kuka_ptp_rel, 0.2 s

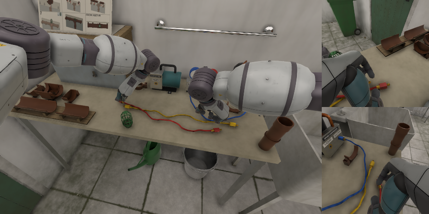R joints 119 28 -105 104 -113 94 -2, 740 -58 84, 33 25 -91, -2 -96 -28, 20, tips 24 30 133, 25 87 135, 9 54 93. L joints 122 35 -117 72 -92 100 36, 802 394 67, 31 43 -85, 95 -23 22, 20, tips 24 -30 133, 25 -86 135, 9 -54 93. Torso joints 417. Base. Head 16 43. Camera 222 22 594, 70 19 -69, 27 -96 0

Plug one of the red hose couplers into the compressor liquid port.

R: PTP_REL {A1 -0.83, A2 -2.16, A3 0.46, A4 -2.10, A5 1.84, A6 4.13, A7 7.54}
R: GRIP(19.6)
L: PTP_REL {A1 -0.14, A2 -0.31, A3 -0.17, A4 -0.35, A5 0.22, A6 0.63, A7 -0.64}
L: GRIP(20.0)
